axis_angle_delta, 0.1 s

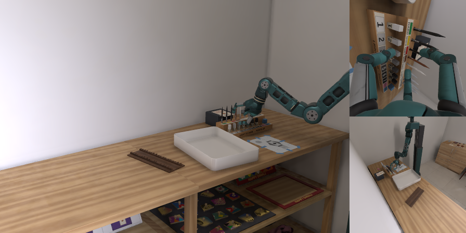R 489 416 116, 73 30 -62, 67 -11 74, 62, tips 0 -40 152, 34 20 152, -34 19 153. Base. Camera -1416 1218 747, 93 -22 -30, -23 -97 0

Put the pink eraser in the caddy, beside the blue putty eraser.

position: 1.4 -2.6 1.4; rotation: 0.71 0.11 -0.69 18.7; gripper: 7.3; thumb: 0.0 -0.5 0.0; index: 0.5 0.3 0.0; middle: -0.5 0.3 0.0
base: 0.0 0.0 0.0
